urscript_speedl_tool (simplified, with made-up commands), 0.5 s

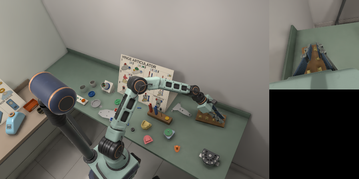R 347 1130 694, 60 74 -29, -43 0 -90, 21. Base. Camera 1191, -13 73 67, 98 18 0

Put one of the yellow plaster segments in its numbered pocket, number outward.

speedl(in_tool([-0.021, -0.001, 0.024, 0.00, 0.00, 0.00]), a=5)
rq_move(239)
set_base([0.000, 0.000, 0.000])
